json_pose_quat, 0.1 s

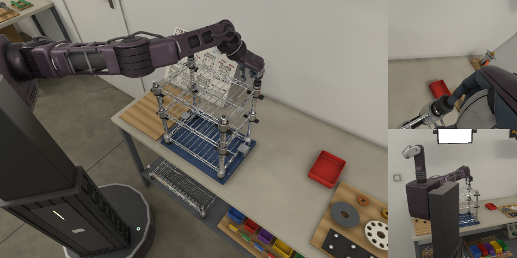R 0 -786 388, 0 -7 -100, -35 -93 6, 22, tips 12 13 104, 13 58 105, 6 36 62, -8 34 55, -18 32 50. Base. Camera -630 -494 934, 64 -8 -76, -19 -98 -6
{"arm": {"position": [0.000, -0.786, 0.388], "rotation": [0.034, 0.984, -0.177, 0.006], "gripper": 0.022, "thumb": [0.012, 0.013, 0.104], "index": [0.013, 0.058, 0.105], "middle": [0.006, 0.036, 0.062], "ring": [-0.008, 0.034, 0.055], "little": [-0.018, 0.032, 0.050]}, "base": [0.000, 0.000, 0.000]}

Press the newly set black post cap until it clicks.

{"arm": {"position": [0.002, -0.784, 0.382], "rotation": [0.026, 0.984, -0.177, 0.007], "gripper": 0.024, "thumb": [0.012, 0.012, 0.105], "index": [0.013, 0.063, 0.106], "middle": [0.005, 0.037, 0.061]}}
